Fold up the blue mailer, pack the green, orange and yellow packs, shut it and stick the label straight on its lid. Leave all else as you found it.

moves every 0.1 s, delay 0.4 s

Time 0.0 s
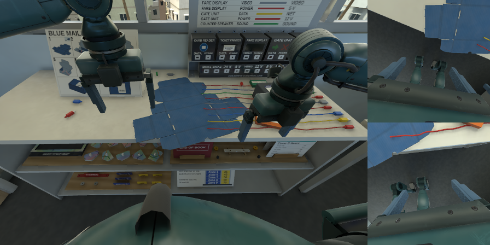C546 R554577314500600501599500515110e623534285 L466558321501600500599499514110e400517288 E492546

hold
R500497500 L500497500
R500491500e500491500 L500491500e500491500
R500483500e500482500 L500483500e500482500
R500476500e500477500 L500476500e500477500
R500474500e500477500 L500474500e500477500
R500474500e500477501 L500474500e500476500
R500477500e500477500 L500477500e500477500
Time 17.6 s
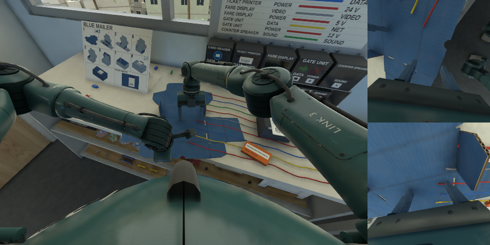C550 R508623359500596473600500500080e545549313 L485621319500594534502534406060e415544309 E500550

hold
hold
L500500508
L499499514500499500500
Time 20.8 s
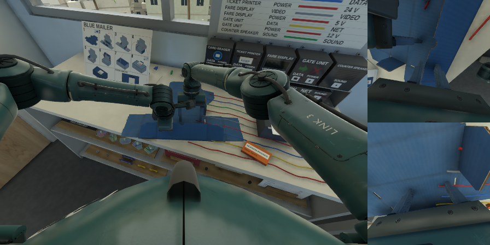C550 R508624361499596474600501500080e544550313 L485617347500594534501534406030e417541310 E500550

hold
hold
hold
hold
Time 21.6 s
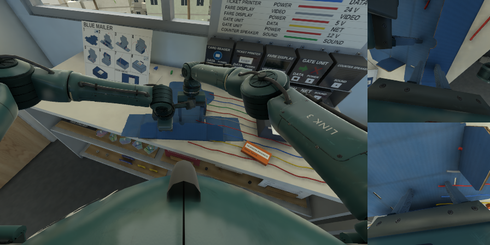C550 R508624361499596474600501500080e544550313 L485617348501594534501534406029e417541310 E500550

hold
hold
hold
hold
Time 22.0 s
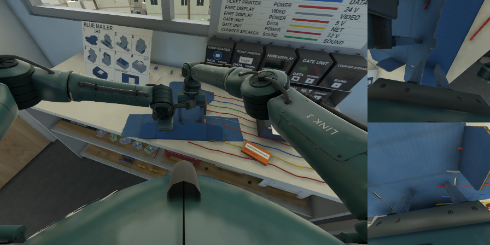C550 R508624361499596474600501500080e544550313 L485617348501594534501534406029e417541310 E500550

hold
hold
hold
hold
hold
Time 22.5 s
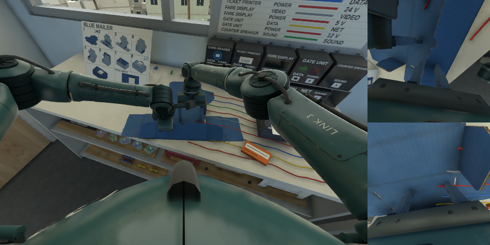C550 R508624361499596474600501500080e544550313 L485617348501594534501534406029e417541310 E500550

hold
hold
hold
hold
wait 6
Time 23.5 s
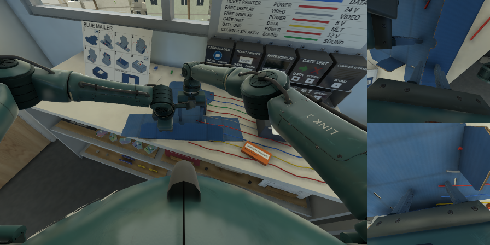C550 R508624361499596474600501500080e544550313 L485617348501594534501534406029e417541310 E500550

L498503498
L498497495
L499490490
L499486486e496488499
L500485482
L500487480500499500515
L499488483499497499500
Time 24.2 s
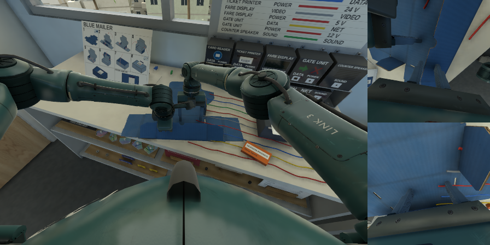C550 R508624360499596473600501500080e544550313 L485616346500594534501534406030e417541310 E500550

R500504498499500500465 L497487489497493498500
R501499499 L492483492494486496500
R504491501500500501500 L487481491492478494500
R509477503502502503500 L482482492493468493500
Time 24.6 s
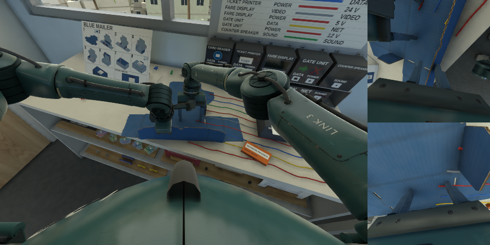C550 R508624360499596473600501500080e544550312 L485611339499594534501534406036e415537309 E500550

R516466504504506503500e542464507 L477485494493460493500e482495491
R525462501507512501500 L475491497494456492500e481496489
R533463496509517499500 L473497500495453492500e479501488
R540468489511523496500 L473500501495452493500e481505488
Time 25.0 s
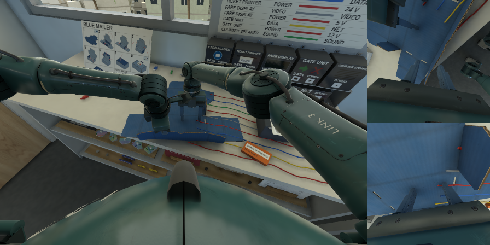C550 R508623360498596473600502500061e546549313 L482604334499596527521526406045e411534307 E500550

R544474482512528493500 L474500501495451493500e480505487
R539482473511530491500 L478500500498452494500e485503489
R530488466510532490500e534471480 L482500498500452496500e488501491
R519498458510533489500e523485486 L489502495503452498500e495502496
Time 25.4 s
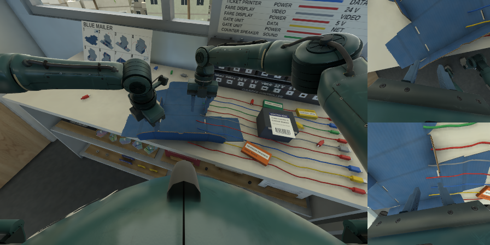C550 R518608360493598483599504485045e567532314 L471599333497599517575513436045e403534303 E500550

R510502456510533489500e511489492 L495503494505452500500e502501501
R505506457509530490500e501493497 L499506491507452503500e509502507
R502505462507525492500e498499501 L501505490507452504500e513502510
R501504471505519494500e495502503 L502504491507456504500
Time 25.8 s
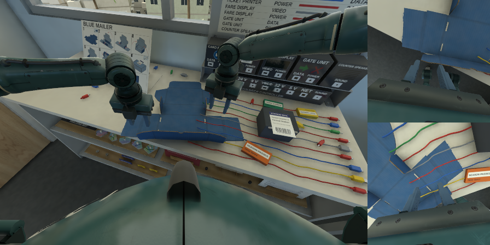C550 R534599350502600502583499444045e587515306 L462599332497599510600503501045e396535298 E500550

R501503481503513496500 L502503492506463504500
R500502491 L501503493505473503500
L501502496503483501500
L501501498501492500500
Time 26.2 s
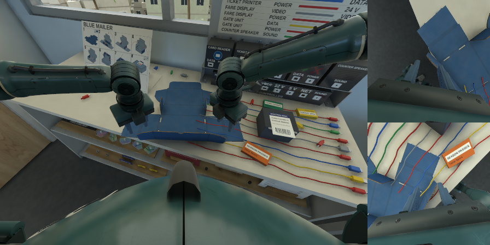C550 R538601332518598511552500415045e590512304 L461601329486598512575503566045e398536300 E500550

R500500500 L500500499500497500500
L500500500
hold
L500500501
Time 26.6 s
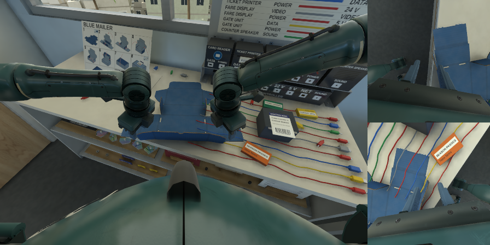C550 R538602327523597511542500409045e588512304 L461602326477597511542500591045e403537303 E500550

R500503501500501500500 L499502504500501500500
R499507501 L497504507500503500500
R498513501500502500500 L497510509500503500500
R497517501500502500500 L497515510500503500500
R498519501500502500500 L498520508
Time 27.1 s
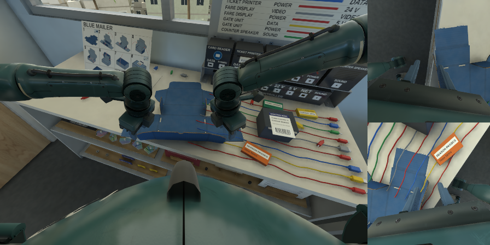C550 R538602327523597511542500409045e589513304 L461602326476597510540500592045e403538303 E500550

R498519501500503500500 L498521505500502500500
R498514501 L499517502
R498509500500501500471e498509503 L500511500500501500471e502502501
R499504500e502507501 L500505500500500500500
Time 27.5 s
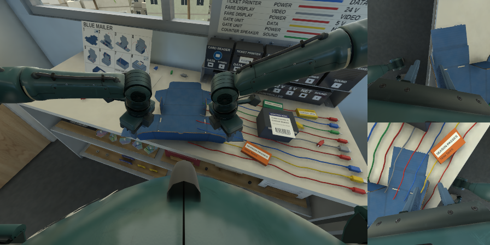C550 R537606328523597510540500408045e587515306 L460606330477597511543500590045e403539303 E500550

R500502501
hold
L500500500
hold
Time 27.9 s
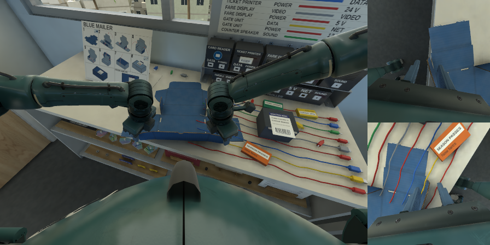C550 R536613328524597509537500407039e585520308 L460613331477597511545500589045e403543303 E500550

hold
L500500501
R501500502500500500492 L500500502500500500484
R501500505500498500492 L500500505500502500500
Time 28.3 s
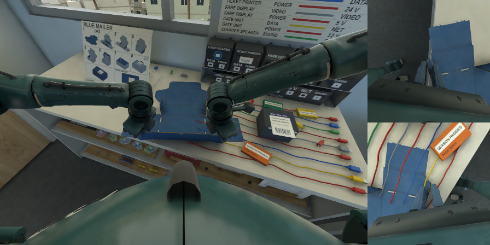C550 R536613328523597509537500407016e585521308 L460613331477597511544500590016e404542303 E500550

R501500508500496500493 L500500509500504500500
R502502513500493500500 L499501513500507501500
R502503518499491499500 L500504516499510501500
R500503519499487499500 L501505518499513502500
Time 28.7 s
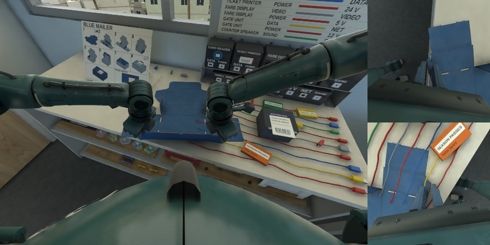C550 R536613329523597510537500407013e585521308 L460613332477597511544500590015e404542303 E500550

R498502521500483499500 L503503521500516502500
R492501521500475500500e495500502 L508503520500524502500
R487501520500467500495e494499502 L513503519500533501500
R483500517500457500500e497500501 L518503516500543501500
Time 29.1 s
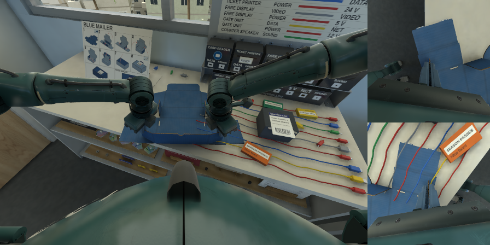C550 R536612334522597512545501411005e585521308 L461612337479597514553499585002e405542304 E500550

R479500513500450501500e503501499 L521503512501551501500
R476500509500446501500e503501499 L524503507501554500500
R475500504500445501500e503501499 L525503502501555500500
R475500499500445501500e504503499 L525503497500555500500
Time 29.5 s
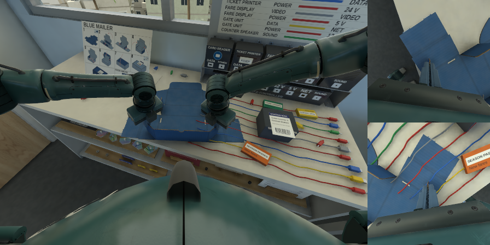C550 R533613342518597519573500431003e584522309 L464613345485597519578500563002e407541305 E500550

R476500494500446501500e505504499 L523503492500555500500
R479500490500447500500e505505499 L520503488500554500500
R482500487500448500500e506507499 L517503485500552500500
R486500486500454500500e506507499 L513503484500546501500
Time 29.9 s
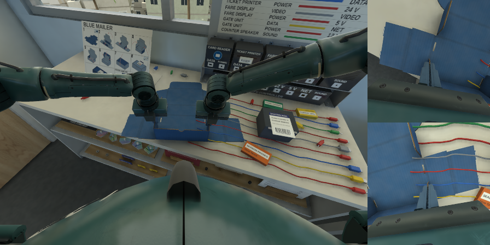C550 R525613346502597526600500491002e584522309 L472613348500597525600500501002e407540305 E500550

R491500487500462500500e502505500 L508503485500539501500
R495500491500474500500e501503500 L504503489500527501500
R498501495500485499500e502505500 L502504494500516501500
R500501498500493499500e501502500 L500504497
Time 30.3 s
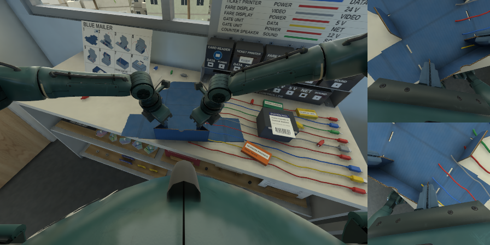C550 R515613342481596519570500571002e587525308 L482612344520596517565499424002e406540305 E500550

hold
hold
hold
hold
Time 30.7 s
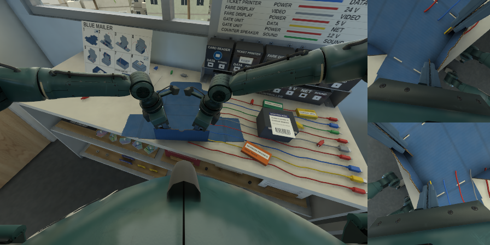C550 R512613338475596510537500593002e588527308 L485612339526596508529500404002e406540305 E500550

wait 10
R501501501500502499500 L499504501500499502500
R503501505500511499500 L497504505500489502500
R506501510500523499500 L495504510500477502500
R511501514500538499500 L490504514500462501500
R516501516500549499500e492489501 L485503517500451501500
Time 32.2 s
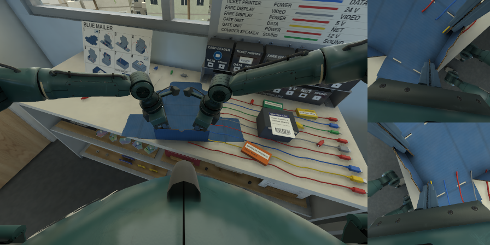C550 R512613338474596509535500593002e588527308 L485612339526596507528500404002e406540305 E500550

R520501514500554499500e493491501 L481503516501446501500e502497501
R522500511500554499500e493493501 L479503512501446501500e504497501
R519500506500545499500e494494501 L481503508501454501500e503499500
R515500503500534499500 L484503504501465501500
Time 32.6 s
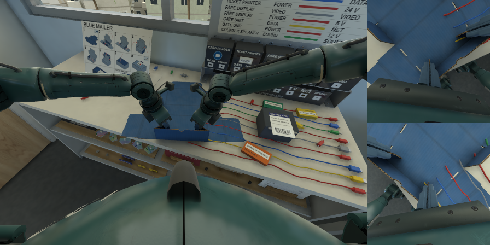C550 R515613342480596518570501571002e587526308 L482612344521596516564499423002e406540305 E500550

R509500501500522499500 L490503502501477501500
R504500500500512500524 L494502501501487500524
R501499500500505500500 L497501500
R500498500 L499499500
